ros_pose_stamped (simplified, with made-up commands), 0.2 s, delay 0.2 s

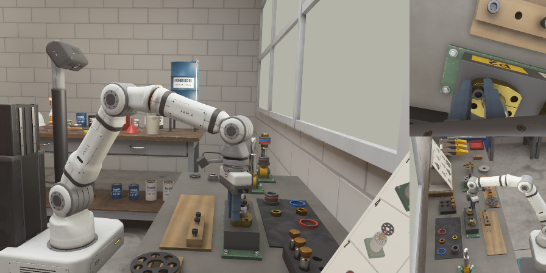R 627 -162 91, 0 0 -100, -43 90 0, 15. Base. Camera 679 -957 397, -16 98 -13, 99 17 2
pose: {position: {x: 0.6265, y: -0.1622, z: 0.0910}, orientation: {x: -0.222, y: 0.975, z: 0.000, w: 0.000}}
gripper: {position: 0.0152}
base: {forward: 0.0000, left: 0.0000, turn_left: 0.000}

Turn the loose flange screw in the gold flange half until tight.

pose: {position: {x: 0.6289, y: -0.1636, z: 0.0921}, orientation: {x: -0.390, y: 0.921, z: 0.000, w: 0.001}}
gripper: {position: 0.0302}
base: {forward: -0.0001, left: 0.0000, turn_left: 0.000}
